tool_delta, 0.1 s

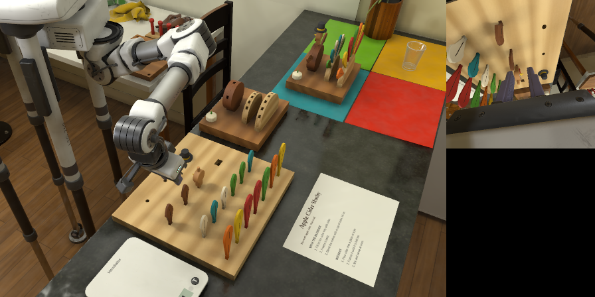R -109 715 667, 20 91 37, -88 0 48, 26. Base. Camera 844, 1 68 73, 100 -2 0

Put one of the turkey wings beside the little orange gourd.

R537485488501495500500 B500500500
